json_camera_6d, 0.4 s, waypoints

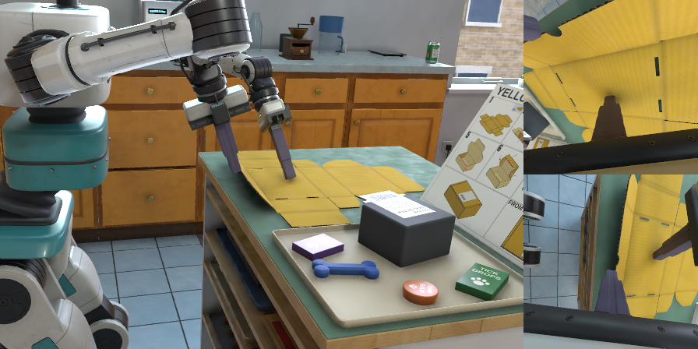R -59 -19 1224, 24 85 47, 93 -34 13, 0. L 66 -3 1323, 30 95 -6, -13 10 99, 0. Base. Camera 433, 6 -95 -32
{"right": {"position": [-0.059, -0.019, 1.224], "rotation": [-0.270, -0.405, 0.873, 0.932, -0.337, 0.132], "gripper": 0.000}, "left": {"position": [0.066, -0.003, 1.323], "rotation": [-0.944, 0.292, -0.152, -0.128, 0.103, 0.987], "gripper": 0.000}, "base": [0.000, 0.000, 0.000]}

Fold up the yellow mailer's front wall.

{"right": {"position": [-0.021, -0.021, 1.231], "rotation": [-0.313, -0.458, 0.832, 0.912, -0.389, 0.129], "gripper": 0.000}, "left": {"position": [0.060, 0.011, 1.328], "rotation": [-0.952, 0.265, -0.155, -0.136, 0.089, 0.987], "gripper": 0.000}, "base": [0.000, 0.000, 0.000]}
